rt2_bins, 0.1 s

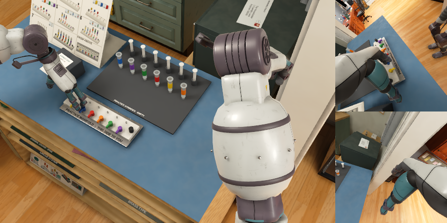R 789 -155 494, 0 0 -100, 100 0 0, 119, tips 21 -14 152, 30 130 154, 6 130 155. L 528 472 81, -5 20 -98, -29 94 20, 119, tips 21 13 152, 34 -129 154, 8 -131 156. Base. Camera 285 -440 1189, 36 44 -82, 76 -65 -2

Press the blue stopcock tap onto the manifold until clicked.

0 128 128 128 128 128 128 0 128 128 128 128 128 128 128 128 128 129 125 133 128 128 129 0 128 128 128 128 128 128 128 128 128 128 128 128
